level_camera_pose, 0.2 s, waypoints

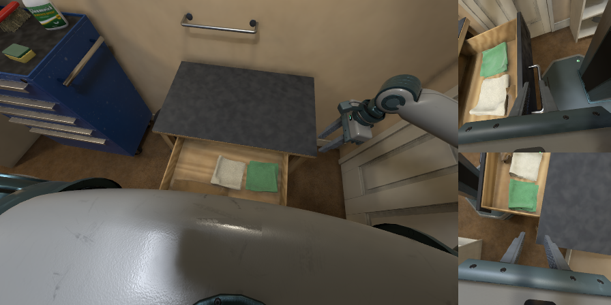R 352 561 296, -18 98 2, 16 1 99, 49. L -57 749 62, 63 77 9, -14 24 -96, 25. Base. Camera 1472, 0 91 41, 100 0 0
R588640324482598502516501599049 L486687265563577509486524404025 B500500500

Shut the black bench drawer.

L487691265553583518485530406025
